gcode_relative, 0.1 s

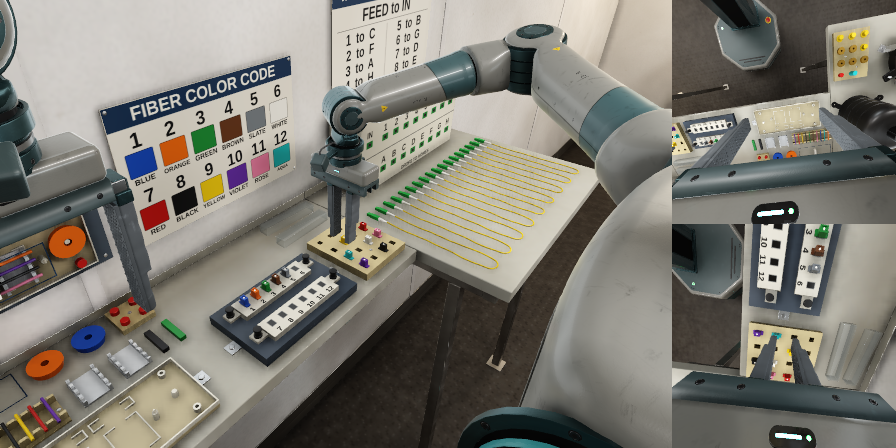R 595 -279 74, 0 1 -100, 100 2 0, 27. L 453 259 317, 0 0 -100, 0 100 0, 128. Base. Camera 98 319 627, 54 -63 -56, -76 -65 0

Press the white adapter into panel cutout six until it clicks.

T1 G91 G1 X-4.3 Y-18.8 Z-1.6
